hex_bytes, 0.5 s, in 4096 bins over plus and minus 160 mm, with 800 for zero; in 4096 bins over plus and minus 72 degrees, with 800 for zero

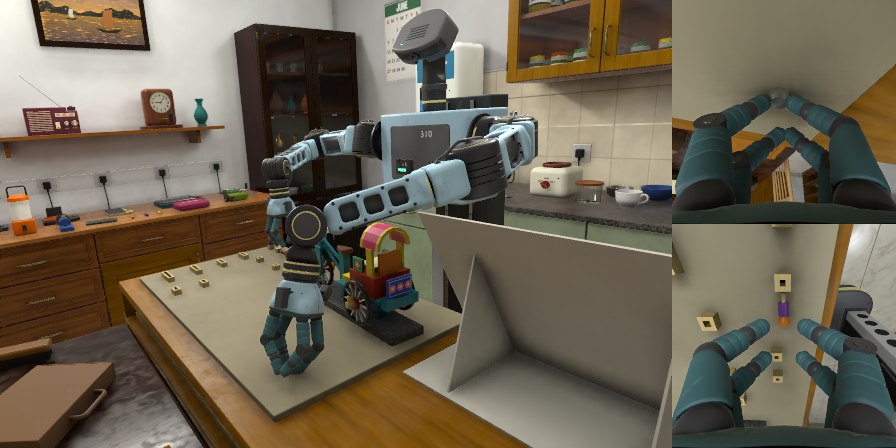R -173 345 1270, 5 100 -7, 80 0 60, 24, tips 19 -21 131, 19 20 131, -19 20 131, -19 -20 131. L -95 370 614, -18 94 -29, 84 -1 -54, 13, tips 18 9 131, 19 -19 131, -19 -5 130, -19 7 131. Base. Camera 404, -1 23 97, 100 6 0

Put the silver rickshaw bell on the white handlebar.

800800800800800800C7B8008008008008008008008008008008008007998036E5800800800FFF7FF80F80E8007D88168007D881A80081F812800800800
